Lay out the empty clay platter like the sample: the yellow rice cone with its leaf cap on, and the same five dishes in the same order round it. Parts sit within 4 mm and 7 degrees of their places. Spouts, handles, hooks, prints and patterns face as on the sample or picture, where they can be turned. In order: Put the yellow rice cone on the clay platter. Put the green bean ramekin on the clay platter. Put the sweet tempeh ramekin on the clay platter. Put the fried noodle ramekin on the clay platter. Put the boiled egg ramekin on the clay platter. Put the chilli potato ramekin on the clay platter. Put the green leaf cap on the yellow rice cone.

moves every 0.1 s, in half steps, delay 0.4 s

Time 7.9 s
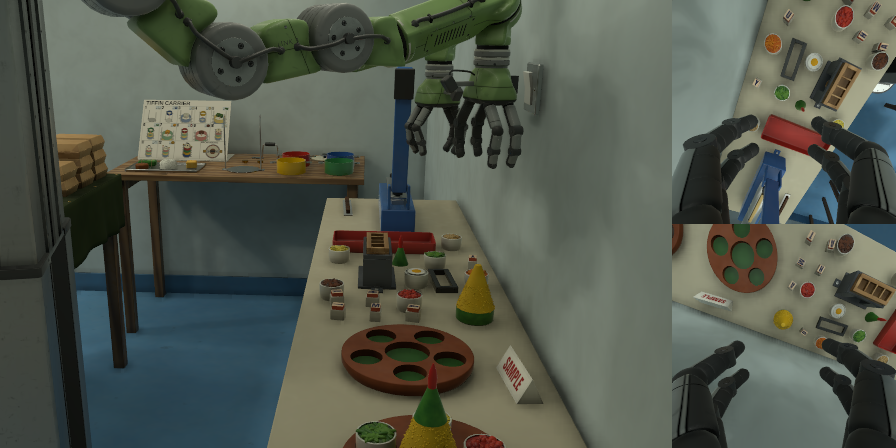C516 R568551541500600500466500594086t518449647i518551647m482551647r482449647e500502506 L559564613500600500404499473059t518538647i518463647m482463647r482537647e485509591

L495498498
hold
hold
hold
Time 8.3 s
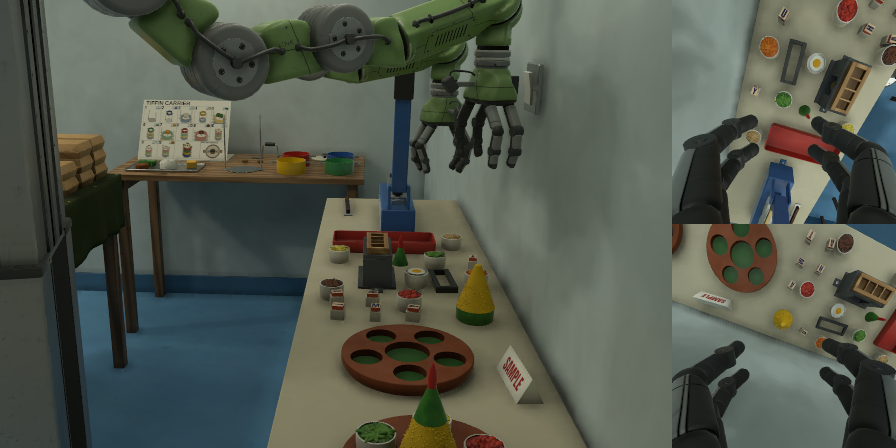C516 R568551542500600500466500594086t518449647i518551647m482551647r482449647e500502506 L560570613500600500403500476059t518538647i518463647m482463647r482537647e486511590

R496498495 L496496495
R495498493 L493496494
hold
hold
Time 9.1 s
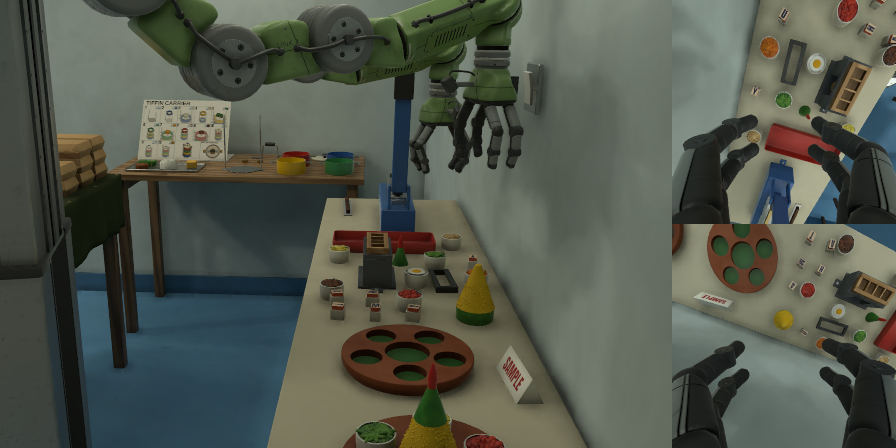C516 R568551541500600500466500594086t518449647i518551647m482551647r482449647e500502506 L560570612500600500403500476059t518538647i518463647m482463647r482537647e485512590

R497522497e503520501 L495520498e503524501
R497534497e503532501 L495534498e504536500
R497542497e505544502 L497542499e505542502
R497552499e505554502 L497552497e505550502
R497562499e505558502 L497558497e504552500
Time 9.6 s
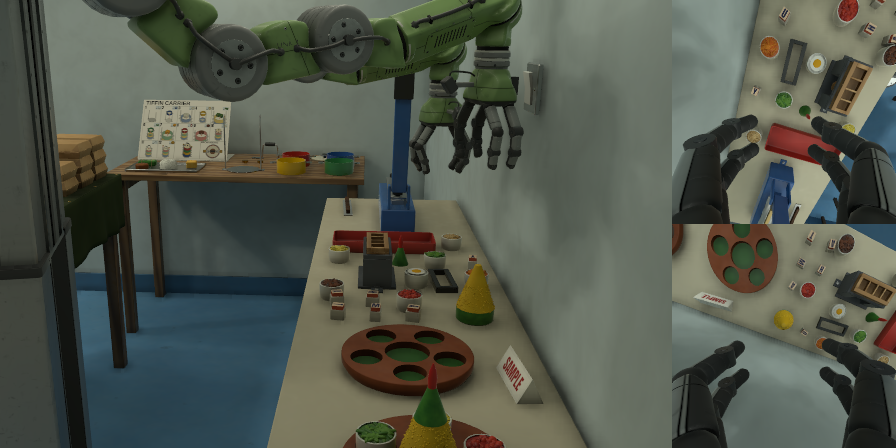C516 R568553541500600500466500594086t518449647i518551647m482551647r482449647e500505506 L560571612500600500403500476059t518538647i518463647m482463647r482537647e485515590

R497558497e503554501 L497556497e504550500
R496552495e503550501 L497552497e505546502
R497544497e504546500 L497544497e505542502
R497544497e505544502 L495542498e505542502
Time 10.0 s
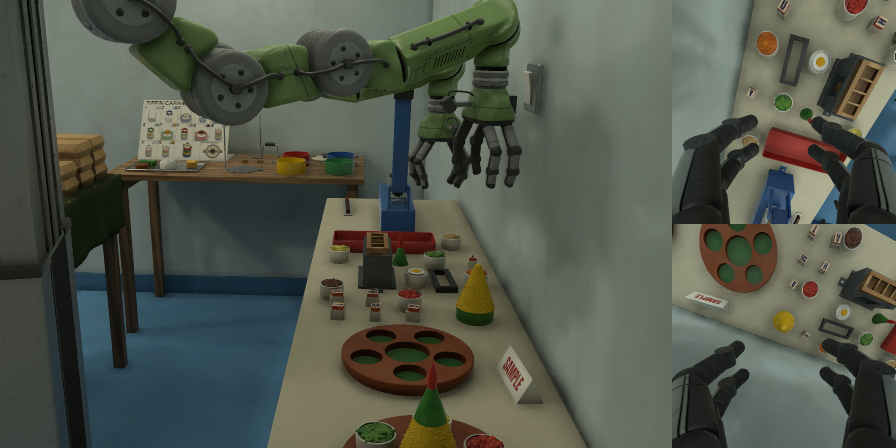C516 R568563541500600500466500594086t518449647i518551647m482551647r482449647e500515506 L560581612500600500403500476059t518538647i518463647m482463647r482537647e485525590

R497542497e505542502 L497542497e505542502
R497544497e505544502 L497544497e505542502
R497544499e503544503 L497544497e504542500
R497544499e503544503 L495544498e503542501
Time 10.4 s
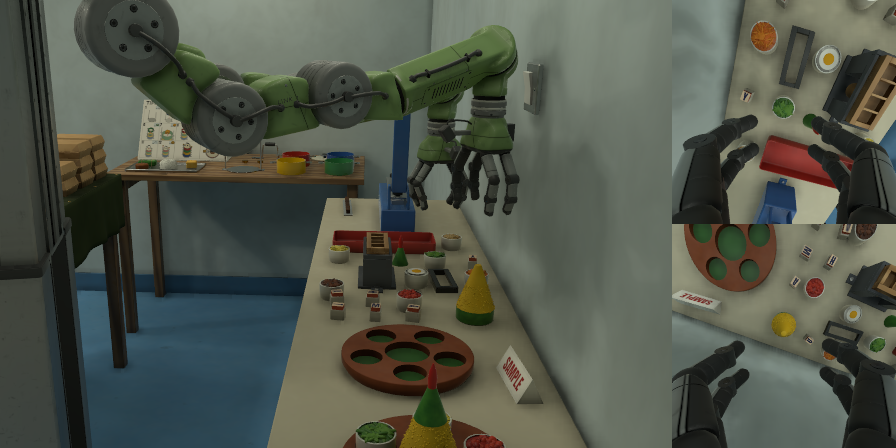C516 R568574541500600500466500594086t518449647i518551647m482551647r482449647e500526506 L560592612500600500403500476059t518538647i518463647m482463647r482537647e485535590

R497542497e503542501 L497542499e505540502
R497544497e503544501 L497542499e505542502
R497544497e504544500 L497542497e504542500
R497538497e505540502 L495540498e503540501
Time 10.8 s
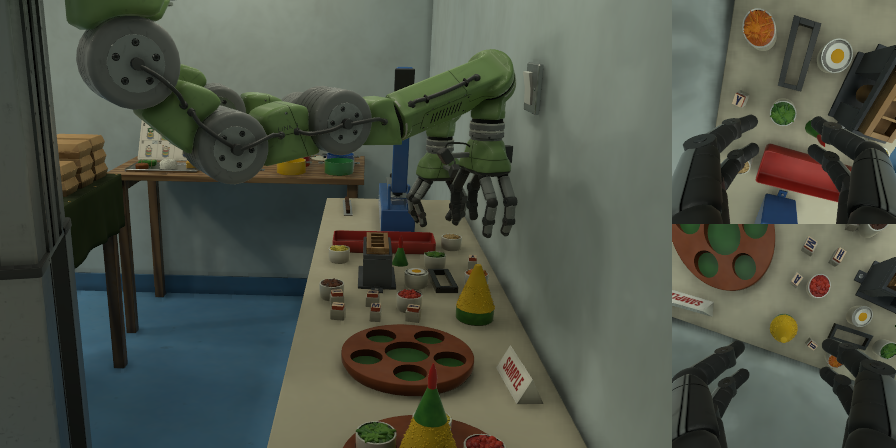C516 R568584541500600500466500594086t518449647i518551647m482551647r482449647e500535506 L560602612500600500403500476059t518538647i518463647m482463647r482537647e485545590

R497528497e505532502 L497528497e504534500
R497516497e505520502 L497516497e505522502
hold
hold
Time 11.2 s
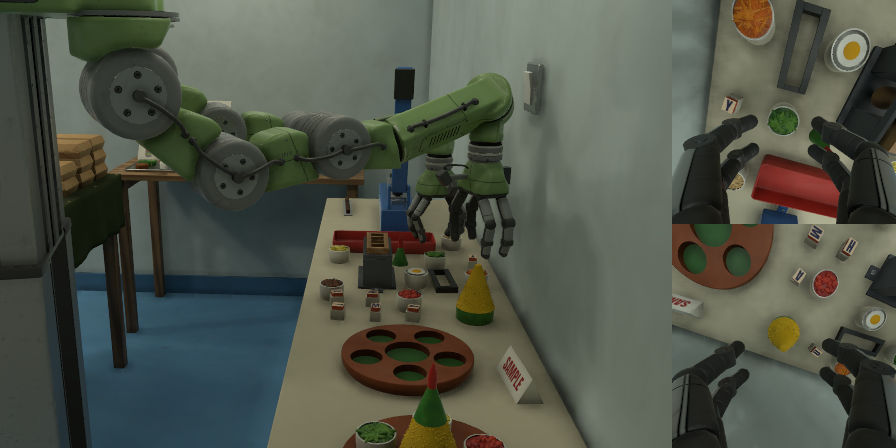C516 R568593541500600500466500594086t518449647i518551647m482551647r482449647e500544506 L560611612500600500403500476059t518538647i518463647m482463647r482537647e485554590

L495498498
hold
hold
R499522498t500505500i500496500m500496500r500504500
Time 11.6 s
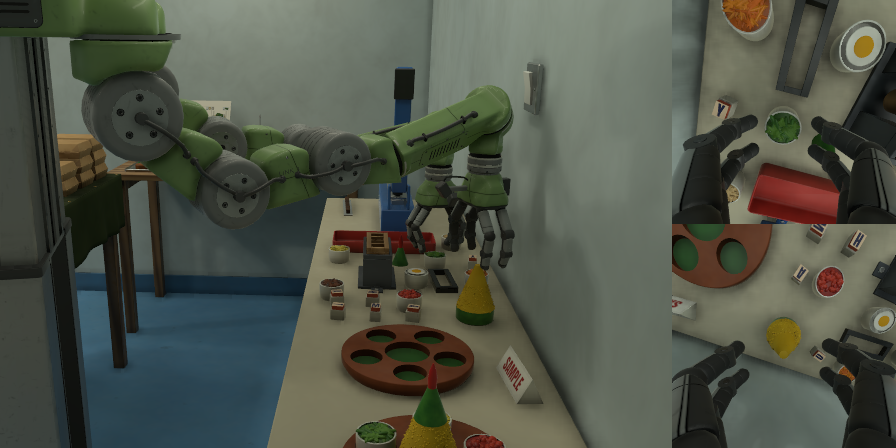C516 R568596541500600500466500594086t518449647i518551647m482551647r482449647e500547506 L560614612500600500403500476059t518538647i518463647m482463647r482537647e485557590

R499544498t500506500
R499568498498500501500i500496500m500496500r500504500
R500578500i500496500m500496500r500505500
R499580498i500495500m500495500
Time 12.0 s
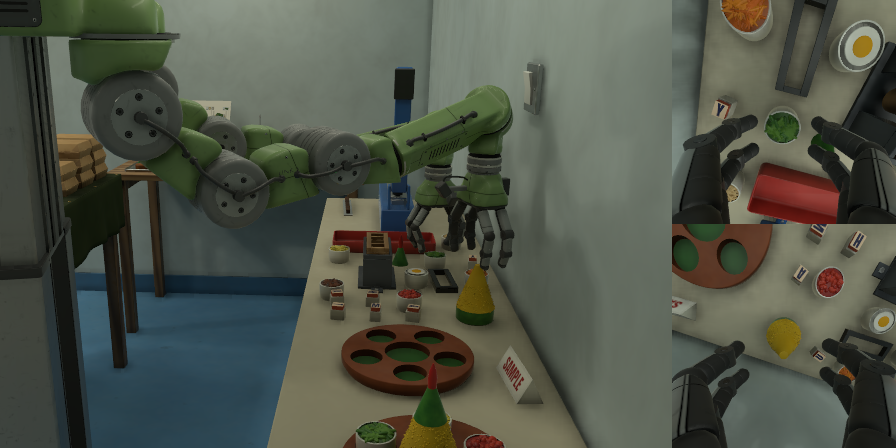C516 R568596541500600500466500594085t518449647i518551647m482551647r482449647e500548506 L560615612500600500403500476059t518538647i518463647m482463647r482537647e485557590

R499572498t500501500r500505500
R497556497t500502500i500495500m500495500r500505500
R497540497t500503500i500495500m500495500r500505500
R497522497t500504500i500495500m500495500r500505500
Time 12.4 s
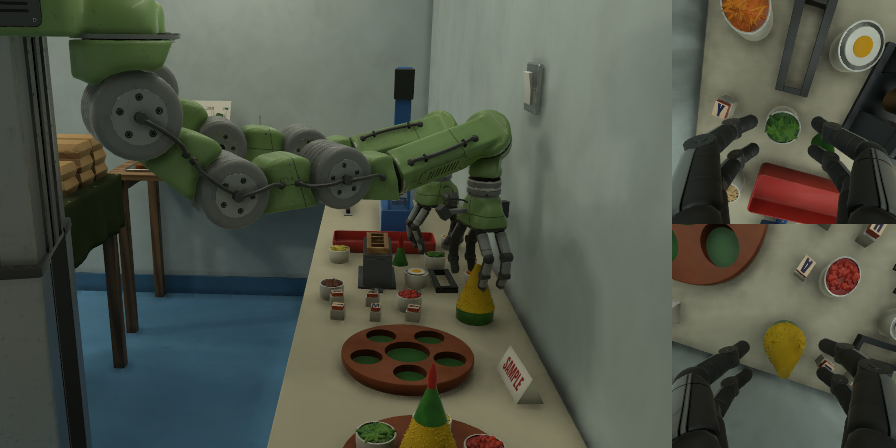C516 R568611541499600499465501594075t518454647i518546647m482546647r482455647e500556506 L560615612500600500403500476059t518538647i518463647m482463647r482537647e485557590

R497510497t500505500i500495500m500495500r500505500
R497504497t500505500i500495500m500495500r500505500
Rt500505500i500495500m500495500r500505500
Rt500505500i500500499m500500499r500500499
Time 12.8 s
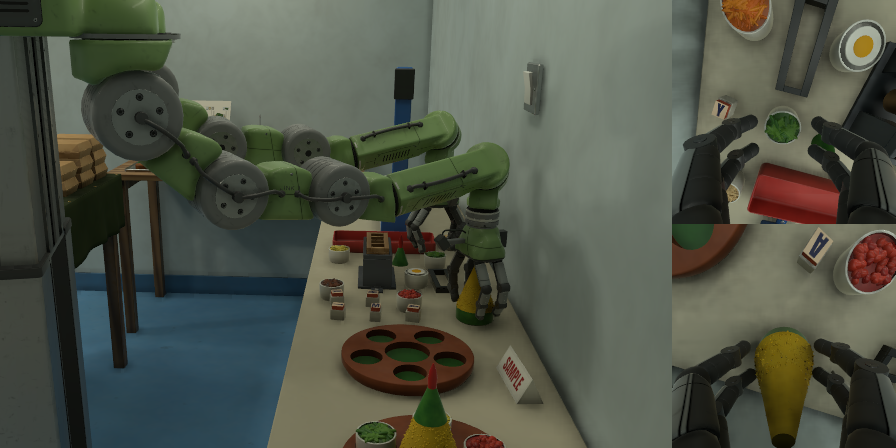C516 R569622541499600499465500594067t518457647i518540647m482540647r482460647e500560506 L560615612500600500403500476059t518538647i518463647m482463647r482537647e485557590

Rt500502499i500497499m500497499r500503499
Rt500505499i500491499m500491499r500509499
Rt500505499i500489499m500489499r500510499
Rr500509499
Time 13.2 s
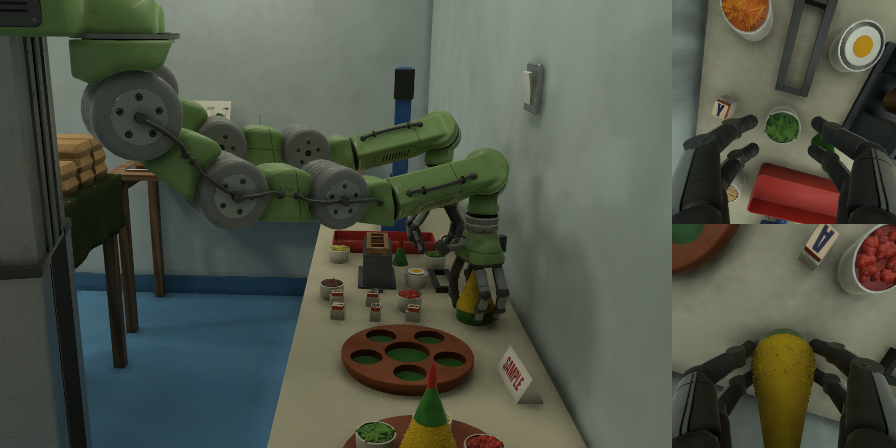C516 R569623541500600499465500594058t518463647i518537647m482537647r482463647e500560506 L560615612500600500403500476059t518538647i518463647m482463647r482537647e485557590

Ri500492499m500492499
hold
hold
hold
R496496500
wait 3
R496480495502496499500
R492462490500490500500
